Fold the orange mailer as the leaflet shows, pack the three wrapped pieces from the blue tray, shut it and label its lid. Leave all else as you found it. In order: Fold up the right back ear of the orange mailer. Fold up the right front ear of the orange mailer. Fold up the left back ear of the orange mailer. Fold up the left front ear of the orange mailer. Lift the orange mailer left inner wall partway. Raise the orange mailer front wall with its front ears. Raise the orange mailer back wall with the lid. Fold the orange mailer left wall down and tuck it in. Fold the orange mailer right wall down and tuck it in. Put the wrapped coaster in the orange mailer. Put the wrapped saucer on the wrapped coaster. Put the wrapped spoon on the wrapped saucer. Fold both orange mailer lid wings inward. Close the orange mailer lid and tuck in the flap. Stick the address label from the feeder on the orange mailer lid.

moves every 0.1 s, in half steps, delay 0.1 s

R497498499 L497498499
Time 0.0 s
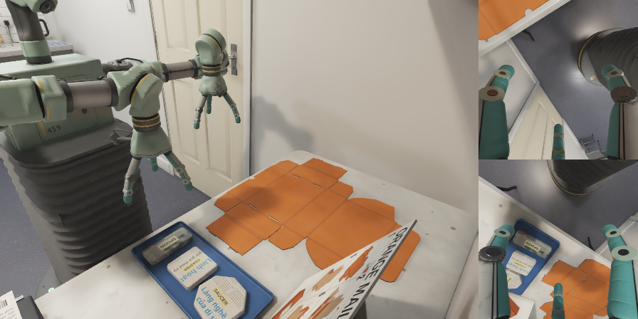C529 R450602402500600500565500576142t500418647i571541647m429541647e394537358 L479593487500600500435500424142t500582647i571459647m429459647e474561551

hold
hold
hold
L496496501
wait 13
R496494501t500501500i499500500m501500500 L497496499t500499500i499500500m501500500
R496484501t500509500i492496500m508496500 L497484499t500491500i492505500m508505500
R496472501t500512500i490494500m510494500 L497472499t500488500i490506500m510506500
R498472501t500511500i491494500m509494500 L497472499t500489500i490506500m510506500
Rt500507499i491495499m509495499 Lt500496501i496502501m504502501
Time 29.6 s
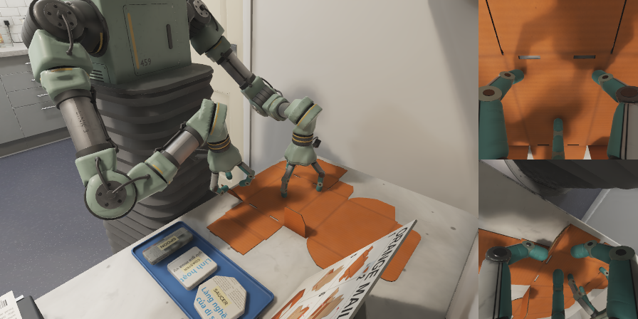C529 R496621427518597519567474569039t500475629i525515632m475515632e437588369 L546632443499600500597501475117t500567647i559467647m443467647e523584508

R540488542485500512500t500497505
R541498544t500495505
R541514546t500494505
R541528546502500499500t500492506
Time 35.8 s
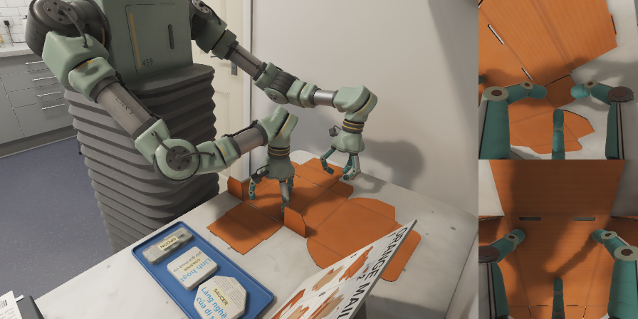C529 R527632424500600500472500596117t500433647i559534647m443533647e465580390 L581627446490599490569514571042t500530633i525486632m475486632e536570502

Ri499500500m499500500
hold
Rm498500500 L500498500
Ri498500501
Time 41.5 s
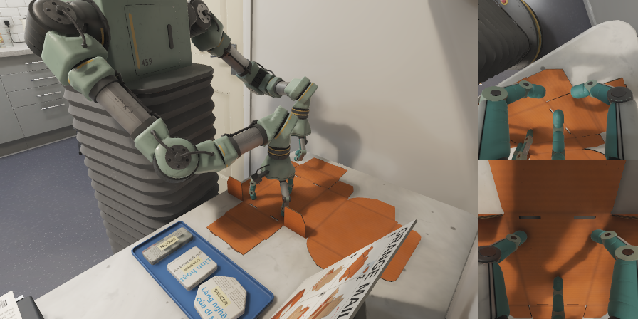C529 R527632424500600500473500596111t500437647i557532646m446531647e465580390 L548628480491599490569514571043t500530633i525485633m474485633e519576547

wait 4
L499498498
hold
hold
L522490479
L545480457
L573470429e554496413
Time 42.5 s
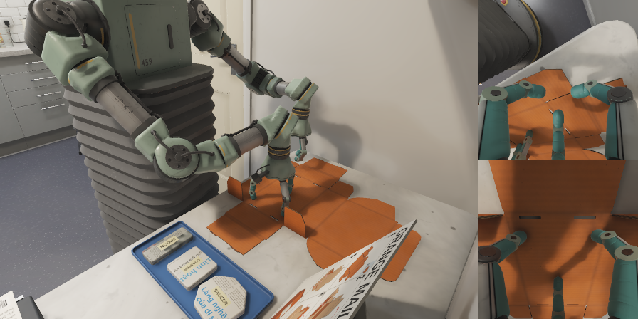C529 R527632424500600500473500596111t500437647i557532646m446531647e466580391 L549628479491599490569514571043t500530633i525485633m474485633e519576547

L592462411e564490387
L604456398e567484369
L608452392e567474358
L610452391e563464353
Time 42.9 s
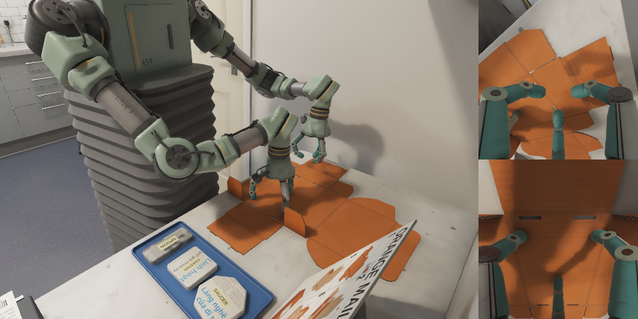C529 R527632424500600501473500596111t500437647i557532646m446531647e466580391 L563623466490599490569514571043t500530633i525485633m474485633e528575532

L607458394e556458350
L593488408
L571526430
L543556456
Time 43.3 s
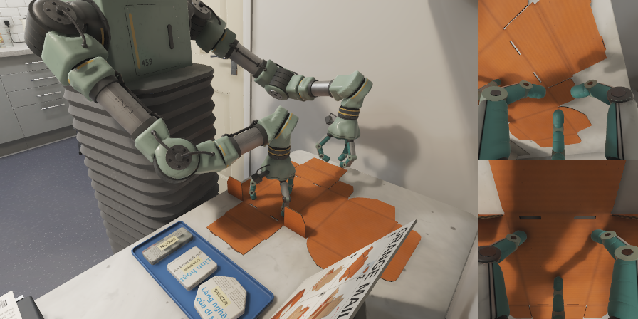C529 R527632424500600501473500596111t500437647i557532646m446531647e466580391 L579618450490599490569514571043t500530633i525485633m474485633e537569510

L521566477
L508552493
hold
L498512501
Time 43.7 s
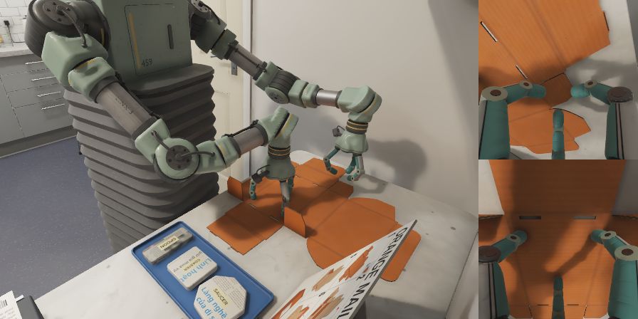C529 R527632424500600500473500596111t500437647i557532646m446531646e466580391 L583627446490599490569514571043t500530633i525485633m474485633e537569499

hold
hold
hold
L495516498
L494534496
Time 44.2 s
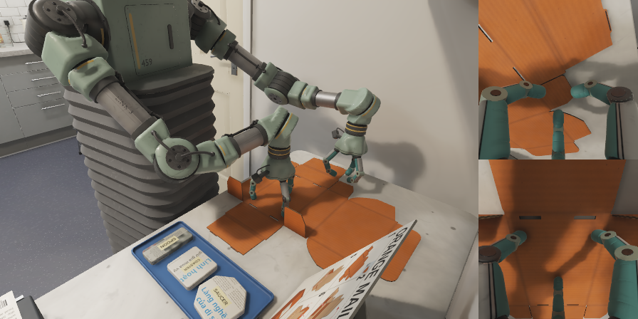C529 R527632424500600500473500596111t500437647i557532646m446531646e466580391 L583628446491599490569514571043t500530633i525485633m474485633e536570499

L492544495
L492538495
L490524491
L487512488498500501500
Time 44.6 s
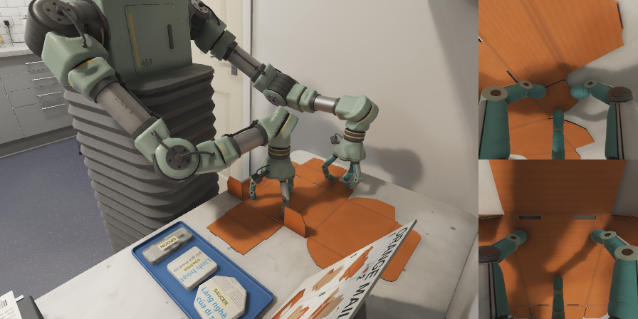C529 R527632424500600500473500596111t500437647i557532646m446531646e466580391 L583634446490599490569514571043t500530633i525485633m474485633e535571498

L487496490491500510500
L491484493479500519500
L494478496472500528500
L497476497468500529500
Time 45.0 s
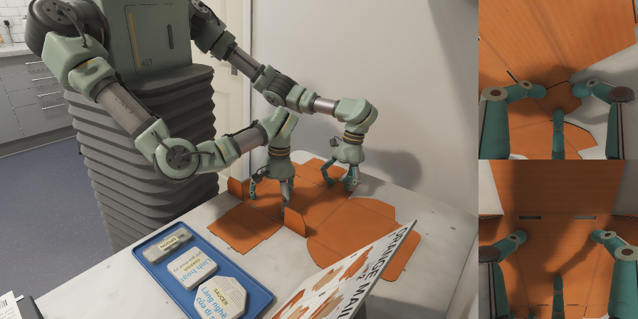C529 R527632424500600501473500596111t500436647i557532646m446531646e466580391 L581635445487598487568518571045t500533633i525485633m474485633e535572497

L497474497468500529500t500495498
L496472495471500526500
L493470492479500519500t500494498
L489470489t500493497
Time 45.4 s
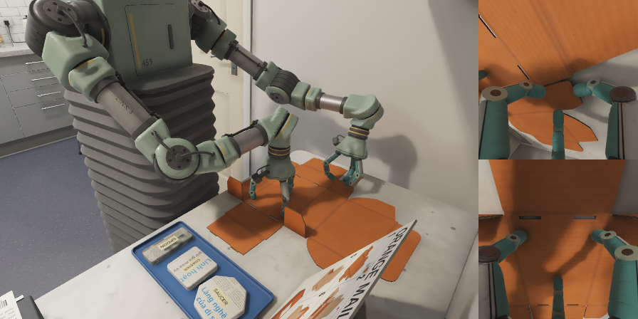C529 R527632424500600501473500596111t500436647i557532646m446531646e466580390 L581631445473592472564539566046t500534634i525485633m474485633e537568497

L486468486500500500500t500492497
L480466482508500493500t500492497
L476466477516500485500t500492498
L470466473519500482500
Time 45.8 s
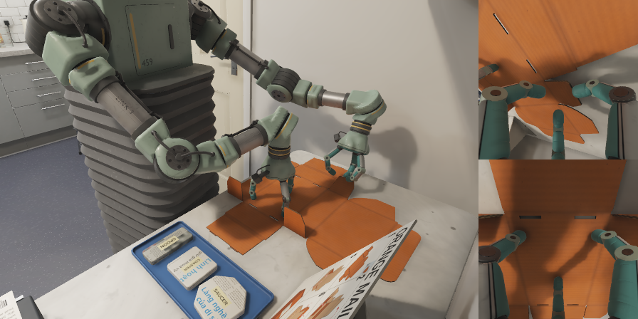C529 R527632424500600501473499596112t500436647i557532646m446531646e465580390 L581627444471591470563542565044t500531632i525485633m474485633e538568498

L466470468519500482500
L463472465519500482500t500496501
L461478461518500485500t500498502
L458482458516500485500t500500503
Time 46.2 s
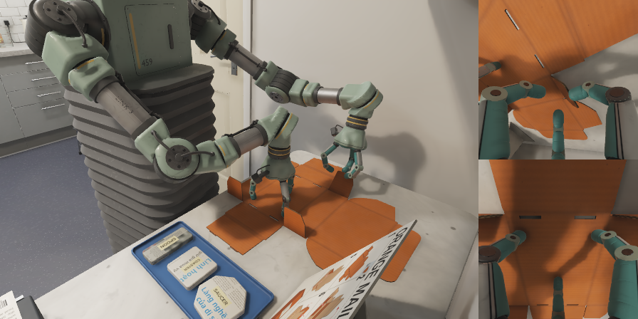C529 R527632424500600501473499596112t500436647i557532646m446531646e466580390 L578622441481596480567528569040t500525629i525485633m474485633e537569500

L457486456513500489500t500502504
L455492455509500490500t500504505
L455508455t500505505
L454522453502500499500t500506505
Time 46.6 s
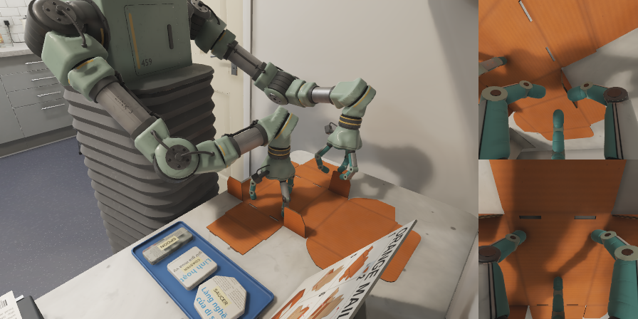C529 R527632424500600501473499596112t500436647i557532646m446531646e466580391 L572619435488598487568518571039t500524630i525485633m474485633e536570497

L452534454496500506500t500508505
L454542453491502510500t500510506e471528468
L457544456488500513500t500506503e470530471
L461542461485500512500t500503501
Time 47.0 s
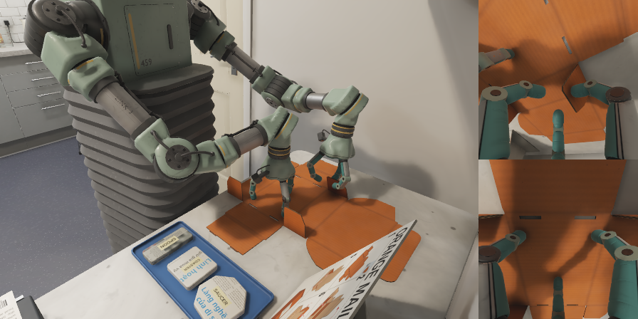C529 R527632424500600501473499596112t500436647i557532646m446531646e466580391 L566623428487598487568519571044t500531635i525485633m474485633e533573493

L470548471489500511500t500501500
L477544479t500499499
L486532486t500498498
L491514493t500498498
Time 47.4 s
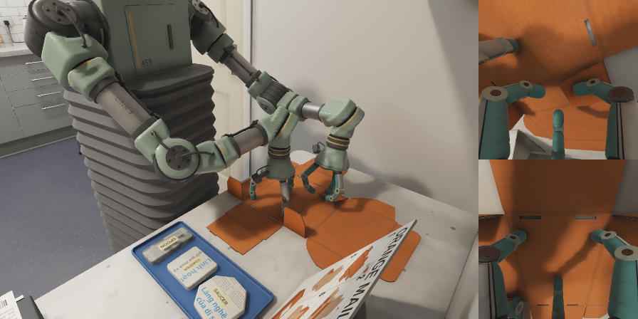C529 R527632424500600501473499596112t500436647i557532646m446531646e466580391 L561630423481596481567527569045t500533635i525485633m474485633e529577490

L495480504501500497500t500498498
L494452517505500496500
L488426546508500493500t500498499
L477416573509500490500
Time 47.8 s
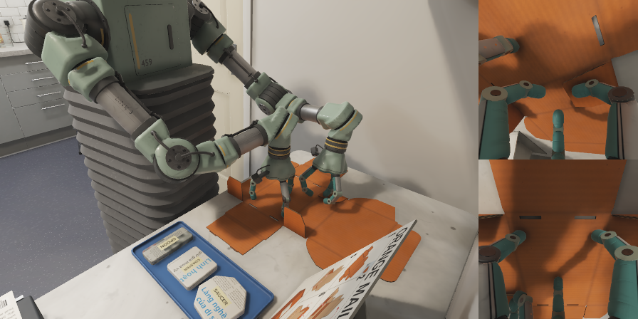C529 R527632424500600501473499596112t500436647i557532646m446531646e466580391 L559630423482596481567526569044t500531633i525485633m474485633e529577491

L468424605511500489500t500499500
L467440626512500491500
L480466643510500492500e506486633
L494490650509500495500e492492634
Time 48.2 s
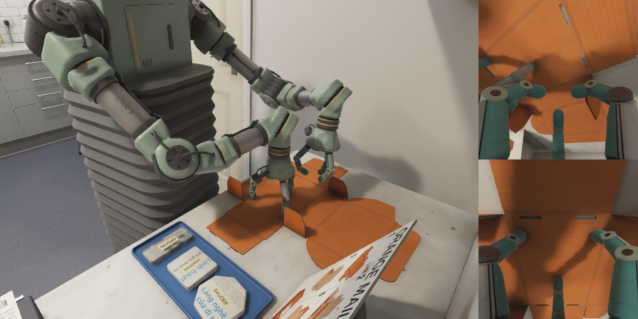C529 R527632424500600501473499596112t500436647i557532646m446531646e466580391 L556618436487598486568519571043t500530632i525485633m474485633e533575506

L497512653e474500632
L492528651506500498500e462504628
L473544641e445512624
L459554627e435516615
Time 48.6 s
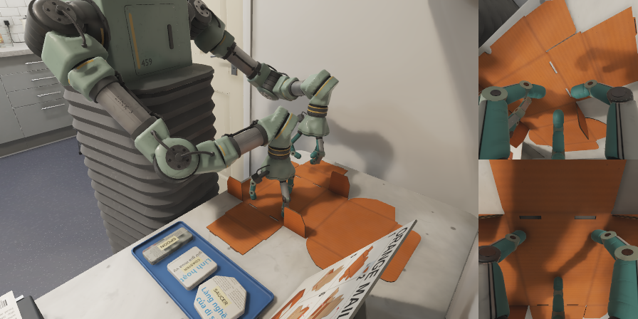C529 R527632424500600501473499596112t500436647i557532646m446531646e466580391 L555618459490599489568515571043t500530632i525485633m474485633e530575527

L454552603e436516595
L458542580e445512573
L472526549
L485514527
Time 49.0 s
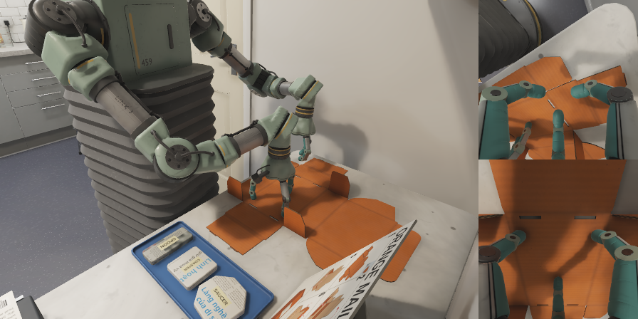C529 R527632424500600501473499596112t500435647i557532646m446531646e466580390 L550626477490599490569514571043t500530632i525485633m474485633e521577543

hold
hold
hold
hold
L496516495500502500500
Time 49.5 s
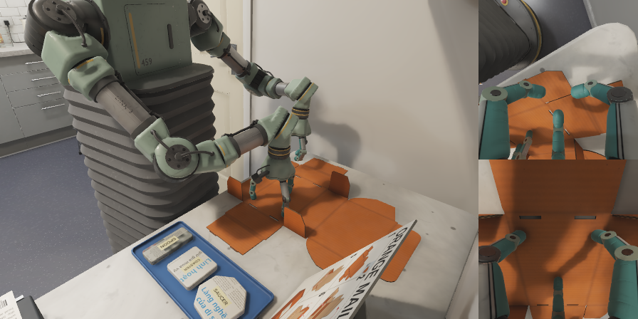C529 R527632424500600501473499596112t500435647i557532646m446531646e466580391 L548628481490599490569514571043t500530632i525485633m474485633e518577546

L495534491
L494544490
L495540491
L492526490
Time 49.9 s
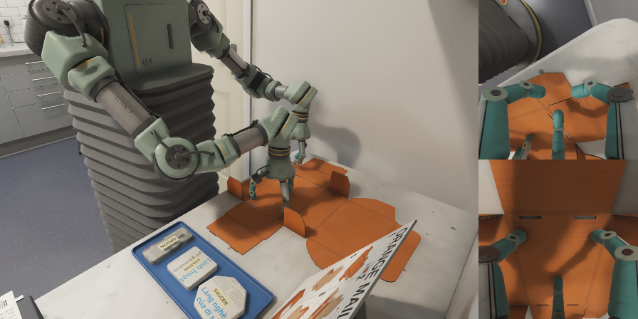C529 R527632424500600501473499596112t500435647i557532646m446531646e466580391 L547632480490599490569514571043t500530632i525485633m474485633e516580545

L488512485498500501500
L489496489490500508500
L490484491481500518500
L493480494472500528500e500496511
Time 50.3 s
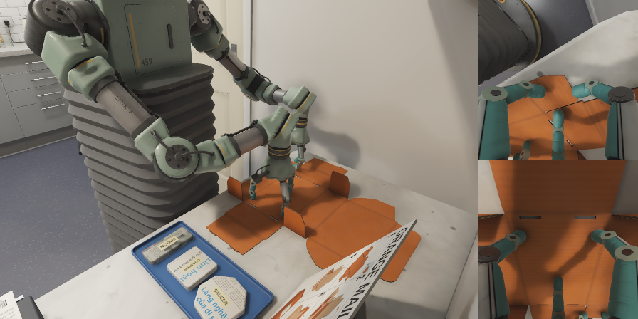C529 R527632424500600501473499596112t500435647i557532646m446531646e466580391 L547635479490599489569515571044t500532633i525485633m474485633e515581544

L497476497469500531500t500496499
L497474497468500529500t500494498
L496472495471500526500t500493498
L493472492479500519500t500492498
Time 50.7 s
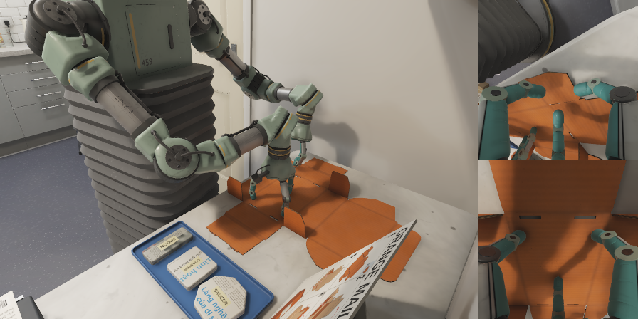C529 R527632424500600501473499596112t500435647i557532646m446531646e466580390 L547632479476594476566534568046t500534634i525485633m474485633e515580546

L489470489t500491497
L486468486498500501500t500491497
L482466481508502493500t500490497
L477466474514502486500t500491497
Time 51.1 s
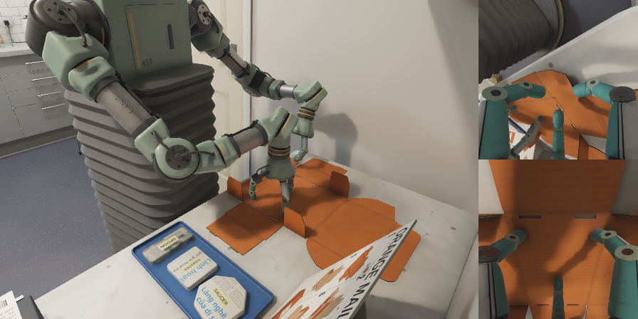C529 R527632424500600501473499596113t500435647i558532646m446531646e465580390 L546628478470590469563543565045t500532633i525485633m474485633e516578548

L471466470517500483500t500492498
L467470465519500482500t500493499
L464472462517500483500
L461476459518502485500t500498502e522500468
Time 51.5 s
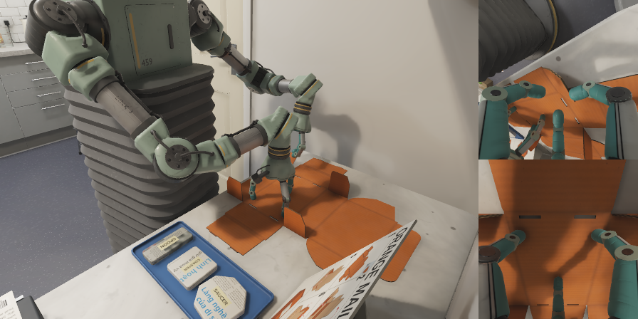C529 R527632424500600501473499596113t500435647i558532646m446531646e465580390 L544623476478595477566531568040t500526629i525485633m474485633e519575548

L460480458514502486500t500501504
L457486456513500489500t500503505
L457494455511500489500t500505505
L454508453507500495500t500507505
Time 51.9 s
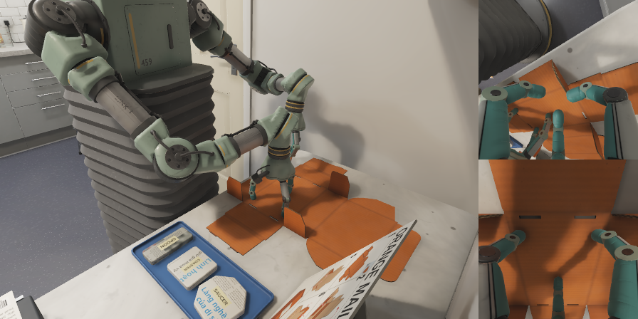C529 R527632424500600501473499596113t500435647i558532646m446531646e466580390 L539619470487598486569520570038t500522629i525485633m474485633e523575543

L454522453502500499500t500508506
L454532453496500506500t500509506
L455540455491500510500t500511507e465548471
L456542457486500514500e456552474
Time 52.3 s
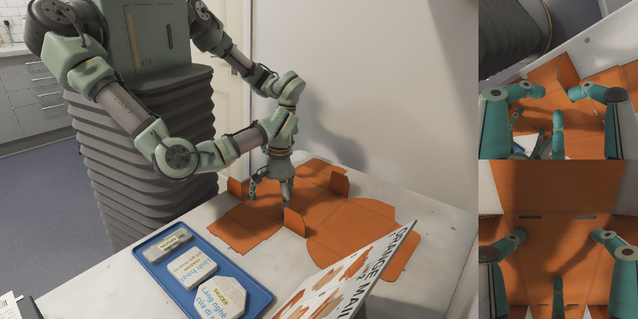C529 R527632424500600501472499596113t500435647i557532646m446531646e466580391 L532621464489599488569516571042t500528633i525485633m474485633e524577537

L461544461485500512500
L470548471488500509500t500501500
L476546477t500499499
L486532486497500503500
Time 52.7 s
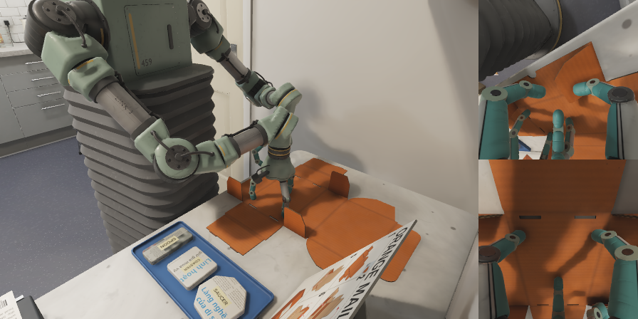C529 R527632424500600501473499596113t500435647i558532646m446532646e466580390 L526628458482597482567526569046t500534636i525485633m474485633e517585534

L493514492t500498498
L506478498502500499500t500498499
L518450495505500496500t500498499
L551422487507500491500e569452473
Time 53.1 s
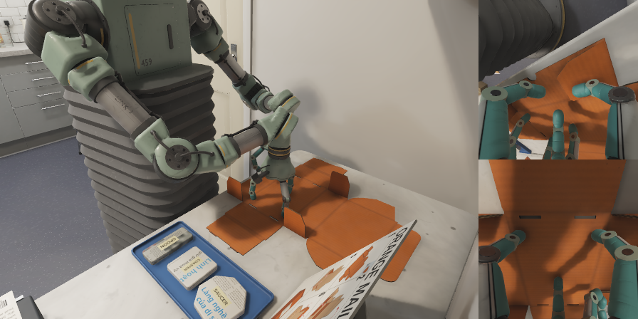C529 R527632424500600501473499596113t500435647i558532646m446531646e466580390 L525631456481596481567527569044t500531633i525485633m474485633e515587533

L581412477511500489500e585438454
L612420485511500489500e583436453
L634438502511500489500e570438464
L641462531508500493500e547452488
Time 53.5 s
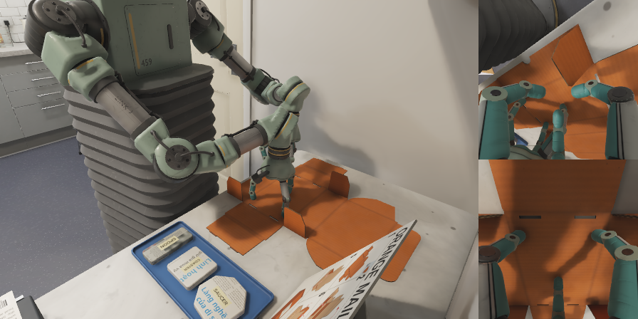C529 R527632424500600501473499596113t500435647i558532646m446532646e466580390 L535620454486598485568521570043t500530632i525485633m474485633e526579528

L645484558506500493500e527466504
L641500576e515478511
L638514586503500497500e510486509
L627534590503500497500e501498502
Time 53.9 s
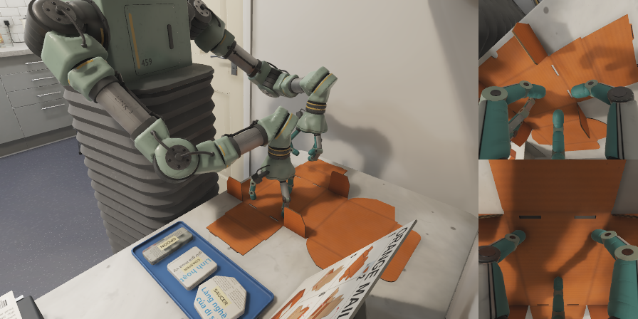C529 R527632424500600501473499596113t500435647i558532646m446532646e466580391 L557616460489599489569516571043t500530632i525485633m474485633e532572527

L611556588
L586564578
L562560562
L537542541
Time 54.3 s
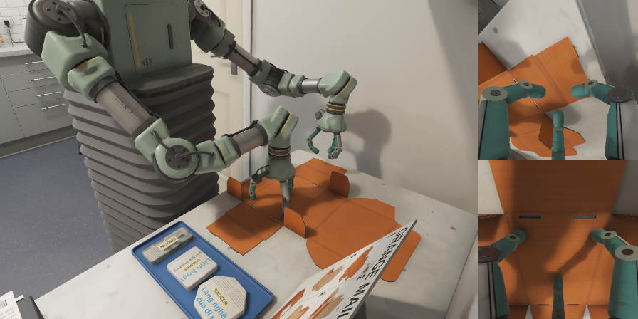C529 R527632424500600501473499596113t500435647i558532646m446532646e465580390 L576623473489599490569515571043t500530632i525485633m474485633e532572528

hold
hold
hold
hold
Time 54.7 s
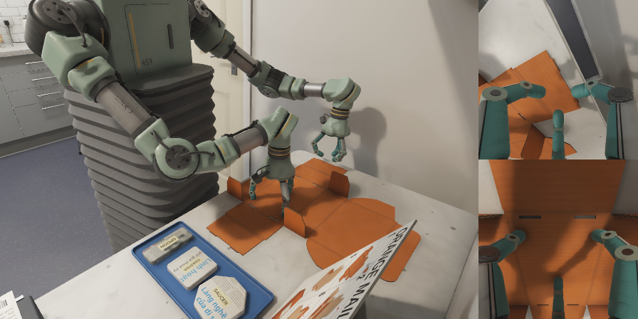C529 R527632424500600501473499596113t500435647i558532646m446532646e465580390 L581628478490599490569514571043t500530632i525485633m474485633e531573527

hold
L491516493
L482532488
L482542486
L485538489
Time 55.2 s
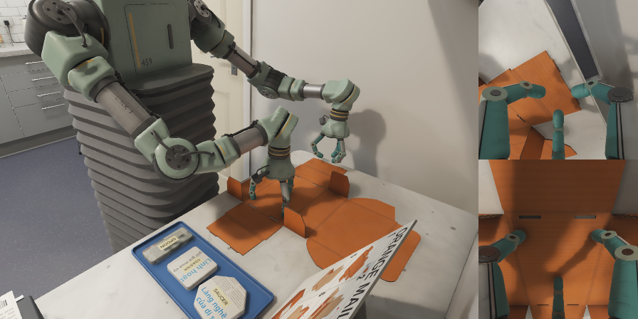C529 R527632424500600501473499596113t500435647i558532646m446532646e465580390 L580630478490599490569514571043t500530632i525485633m474485633e530574527

L487526490
L486512486498498501500
L489496489490498508500
L491484493481500518500
